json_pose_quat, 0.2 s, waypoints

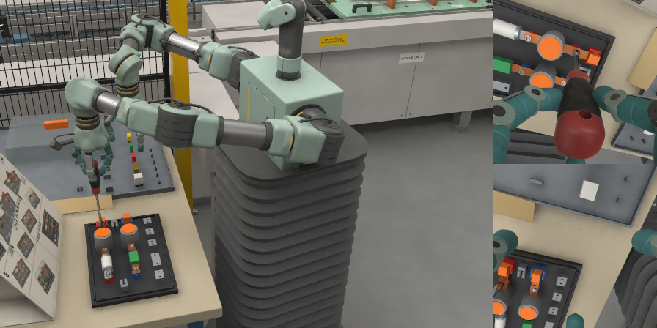R 397 -256 1080, 0 0 -100, -91 42 0, 103, tips 0 -60 146, 52 30 147, -51 30 147. L 548 -90 1100, 0 -1 -100, 62 -79 1, 25, tips 0 25 146, 17 -9 147, -15 -8 146. Base. Camera 777 1275 2027, -37 -75 -56, -90 43 3
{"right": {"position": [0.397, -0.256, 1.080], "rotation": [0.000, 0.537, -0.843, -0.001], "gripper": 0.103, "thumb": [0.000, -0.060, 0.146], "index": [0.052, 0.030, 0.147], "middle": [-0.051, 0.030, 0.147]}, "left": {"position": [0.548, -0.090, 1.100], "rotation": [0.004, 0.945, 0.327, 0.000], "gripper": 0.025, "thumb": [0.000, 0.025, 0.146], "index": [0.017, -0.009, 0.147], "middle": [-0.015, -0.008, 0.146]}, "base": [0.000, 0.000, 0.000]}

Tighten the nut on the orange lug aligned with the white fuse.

{"right": {"position": [0.397, -0.256, 1.079], "gripper": 0.104, "middle": [-0.052, 0.030, 0.147]}, "left": {"rotation": [0.003, 0.771, 0.637, 0.001], "gripper": 0.010, "thumb": [0.001, -0.001, 0.133], "index": [-0.008, 0.014, 0.127], "middle": [0.002, 0.004, 0.135]}}
